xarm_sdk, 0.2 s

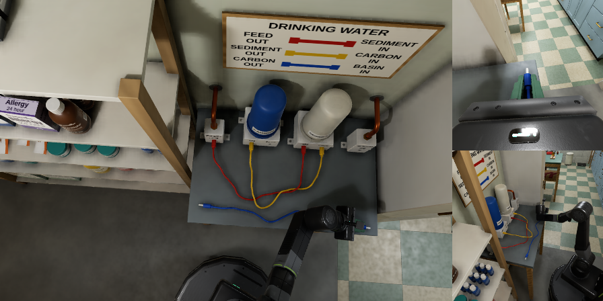R 594 -202 16, 29 -73 -62, -93 -36 0, 14. Base. Camera 339 200 1295, 20 11 -97, 48 -87 0
arm.set_servo_cartesian([594.1, -201.9, 16.4, -179.8, -51.8, -69.0])
arm.set_gripper_position(109)
base.move(0.0, 0.0, 0.0)

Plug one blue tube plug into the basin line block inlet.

arm.set_servo_cartesian([603.4, -197.3, 32.7, -179.9, -51.8, -66.4])
arm.set_gripper_position(1)
base.move(-0.1, 0.0, 0.0)
